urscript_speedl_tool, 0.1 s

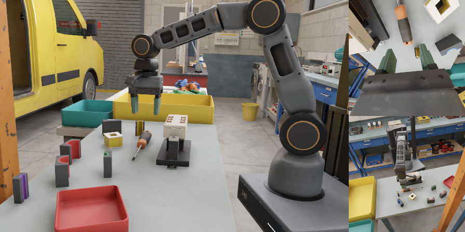R -80 194 924, 1 100 0, -99 1 15, 56. Base. Camera 298, 1 22 97, 100 -4 0

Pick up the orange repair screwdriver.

speedl(in_tool([0.000, 0.001, 0.072, -0.01, 0.00, -0.06]), a=5)
rq_move(103)
set_base([0.000, 0.000, 0.00])
